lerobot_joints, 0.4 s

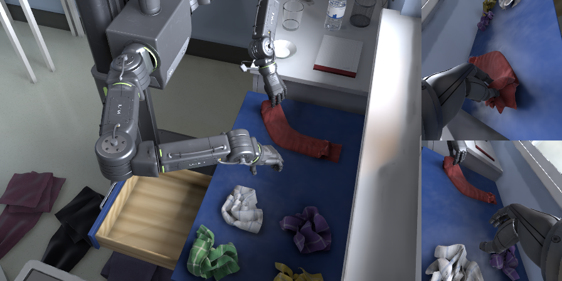R joints 98 75 -100 106 106 -52 -24, 496 -291 251, 0 1 -100, 64 77 0, 45, tips 13 11 104, 18 68 105, 4 68 105, -10 68 102, -23 69 92. L joints 102 40 -124 125 42 -42 57, 449 68 154, 10 9 -99, -65 76 0, 0, tips 14 -35 105, 18 -48 106, 3 -39 106, -11 -38 103, -24 -40 92. Torso joints 563. Base. Camera 606 -992 1217, -23 60 -77, 95 32 -3
{"right_j1.pos": 98.1, "right_j2.pos": 75.0, "right_j3.pos": -100.1, "right_j4.pos": 106.4, "right_j5.pos": 105.7, "right_j6.pos": -52.3, "right_j7.pos": -23.9, "right_grip.pos": 55, "right_thumb_x.pos": 12.7, "right_thumb_y.pos": 10.6, "right_thumb_z.pos": 104.4, "right_index_x.pos": 17.7, "right_index_y.pos": 67.9, "right_index_z.pos": 105.3, "right_middle_x.pos": 3.6, "right_middle_y.pos": 67.9, "right_middle_z.pos": 105.1, "right_ring_x.pos": -10.3, "right_ring_y.pos": 68.1, "right_ring_z.pos": 102.4, "right_little_x.pos": -23.0, "right_little_y.pos": 69.4, "right_little_z.pos": 92.0, "left_j1.pos": 101.6, "left_j2.pos": 39.9, "left_j3.pos": -123.8, "left_j4.pos": 124.6, "left_j5.pos": 42.2, "left_j6.pos": -42.0, "left_j7.pos": 57.0, "left_grip.pos": 0, "left_thumb_x.pos": 14.5, "left_thumb_y.pos": -35.3, "left_thumb_z.pos": 104.8, "left_index_x.pos": 18.2, "left_index_y.pos": -48.4, "left_index_z.pos": 106.4, "left_middle_x.pos": 2.8, "left_middle_y.pos": -38.9, "left_middle_z.pos": 105.5, "left_ring_x.pos": -10.8, "left_ring_y.pos": -37.8, "left_ring_z.pos": 102.5, "left_little_x.pos": -23.6, "left_little_y.pos": -40.1, "left_little_z.pos": 91.7, "t1.pos": 562.7, "forward.pos": 0.0, "left.pos": 0.0, "turn_left.pos": 0.0}

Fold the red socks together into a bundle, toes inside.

{"right_j1.pos": 97.9, "right_j2.pos": 75.0, "right_j3.pos": -100.2, "right_j4.pos": 106.4, "right_j5.pos": 105.6, "right_j6.pos": -52.0, "right_j7.pos": -24.0, "right_grip.pos": 56, "right_thumb_x.pos": 12.3, "right_thumb_y.pos": 10.2, "right_thumb_z.pos": 104.0, "right_index_x.pos": 17.7, "right_index_y.pos": 68.0, "right_index_z.pos": 105.3, "right_middle_x.pos": 3.6, "right_middle_y.pos": 68.0, "right_middle_z.pos": 105.0, "right_ring_x.pos": -10.9, "right_ring_y.pos": 67.4, "right_ring_z.pos": 101.8, "right_little_x.pos": -22.9, "right_little_y.pos": 69.5, "right_little_z.pos": 92.0, "left_j1.pos": 105.5, "left_j2.pos": 34.5, "left_j3.pos": -119.8, "left_j4.pos": 120.2, "left_j5.pos": 51.5, "left_j6.pos": -47.9, "left_j7.pos": 64.0, "left_grip.pos": 1, "left_thumb_x.pos": 20.6, "left_thumb_y.pos": -80.3, "left_thumb_z.pos": 69.9, "left_index_x.pos": 15.4, "left_index_y.pos": -19.3, "left_index_z.pos": 90.1, "left_middle_x.pos": 5.7, "left_middle_y.pos": -24.6, "left_middle_z.pos": 95.9, "left_ring_x.pos": -10.8, "left_ring_y.pos": -37.8, "left_ring_z.pos": 102.5, "left_little_x.pos": -23.5, "left_little_y.pos": -40.3, "left_little_z.pos": 91.7, "t1.pos": 564.6, "forward.pos": -0.2, "left.pos": 0.0, "turn_left.pos": 0.0}
